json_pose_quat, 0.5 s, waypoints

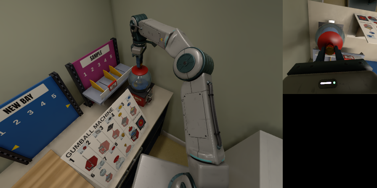R 605 350 324, 1 1 -100, -100 7 -1, 30. Base. Head 15 49. Camera -1 172 765, 64 18 -75, 27 -96 0
{"arm": {"position": [0.605, 0.350, 0.324], "rotation": [0.005, -0.683, 0.730, -0.001], "gripper": 0.030}, "base": [0.000, 0.000, 0.000], "head": [0.270, 0.851]}

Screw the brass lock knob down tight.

{"arm": {"position": [0.604, 0.348, 0.331], "rotation": [0.004, -0.681, 0.732, -0.001], "gripper": 0.045}, "base": [0.000, 0.000, -0.001], "head": [0.269, 0.851]}
